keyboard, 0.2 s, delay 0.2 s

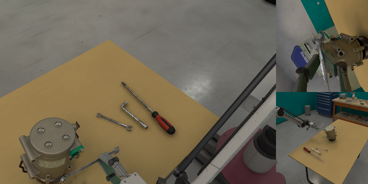R -91 638 301, -65 10 75, -15 95 -26, 11. Camera 1580, 1 76 65, 100 -1 0

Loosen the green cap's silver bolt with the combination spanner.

> a18 r9 w2 e2 j4 x5
